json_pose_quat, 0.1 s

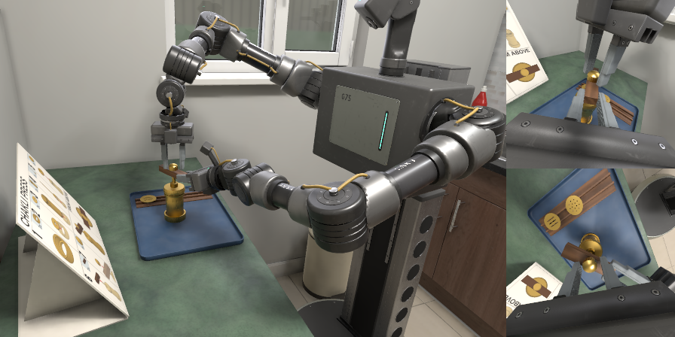R 547 -291 179, 0 0 -100, -88 48 0, 35. L 531 -244 157, 34 -89 -29, -93 -36 0, 23. Camera 867 647 577, -49 -78 -38, -86 51 5
{"right": {"position": [0.547, -0.291, 0.179], "rotation": [0.002, -0.512, 0.859, 0.000], "gripper": 0.035}, "left": {"position": [0.531, -0.244, 0.157], "rotation": [0.338, 0.661, -0.456, 0.491], "gripper": 0.023}}

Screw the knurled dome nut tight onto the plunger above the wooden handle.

{"right": {"position": [0.547, -0.291, 0.178], "rotation": [0.003, -0.745, 0.667, 0.000]}, "left": {"position": [0.531, -0.245, 0.156], "rotation": [0.338, 0.661, -0.456, 0.490], "gripper": 0.013}}
